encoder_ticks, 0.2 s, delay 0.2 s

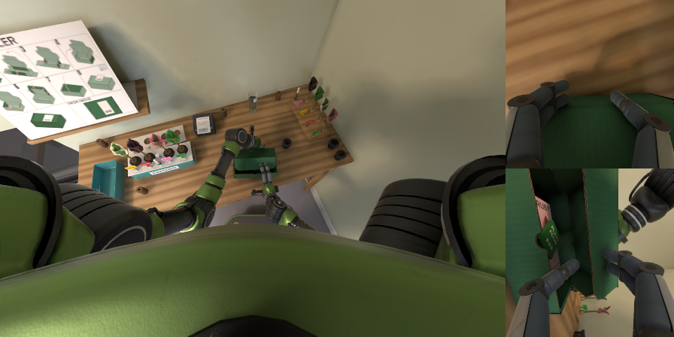R joints -52 -31 105 -44 -44 65, 393 -53 123, 98 20 -4, 4 1 100, 37, tips 0 -24 144, 12 29 147, -12 32 147. L joints -21 6 87 34 -68 92, 545 4 72, 34 2 -94, -9 -99 -5, 60, tips 0 40 145, 12 -37 146, -12 -38 146. Torso joints 710. Base. Head 0 69. Camera 87 -1 910, 36 0 -93, 0 -100 0
1453,1693,3246,1542,1553,2792,37,0,-24,144,12,29,147,-12,32,147,1811,2118,3040,2429,1270,3095,60,0,40,145,12,-37,146,-12,-38,146,710,0,0,2048,2047,2830

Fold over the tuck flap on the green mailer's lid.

1539,1697,3345,1837,1427,2514,36,0,-26,145,12,26,146,-12,24,145,1810,2117,3057,2427,1250,3100,63,0,43,146,12,-38,146,-12,-38,146,710,0,0,2048,2047,2830
